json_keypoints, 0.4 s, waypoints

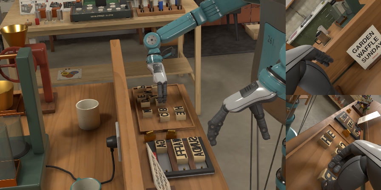R 355 -426 38, -1 0 -100, 17 99 0, 29, tips 15 25 124, 21 69 126, 4 68 126. L 416 340 312, 0 0 -100, -97 26 0, 96, tips 15 12 123, 21 -106 124, 4 -106 125. Base. Camera 834 1122 853, -23 -87 -44, -96 28 -5
{"right": {"points": [356.2, -426.0, 157.7, 351.2, -450.3, 37.8, 359.5, -402.2, 37.6], "thumb": [15.0, 24.8, 124.0], "index": [21.0, 68.8, 125.8], "middle": [3.7, 68.4, 125.7]}, "left": {"points": [415.4, 340.3, 431.6, 359.7, 355.4, 311.4, 471.8, 325.5, 311.7], "thumb": [15.2, 12.0, 123.1], "index": [21.2, -105.7, 124.2], "middle": [4.1, -106.2, 125.3]}, "base": [0.0, 0.0, 0.000]}

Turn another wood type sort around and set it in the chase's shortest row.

{"right": {"points": [356.0, -425.7, 152.7, 351.4, -449.1, 32.9, 359.3, -403.6, 32.6], "thumb": [14.9, 26.8, 124.5], "index": [21.0, 65.3, 125.8], "middle": [3.7, 65.4, 125.7]}, "left": {"points": [415.3, 340.6, 431.9, 359.6, 355.6, 311.7, 471.7, 325.7, 312.0]}, "base": [-0.1, -0.1, 0.000]}
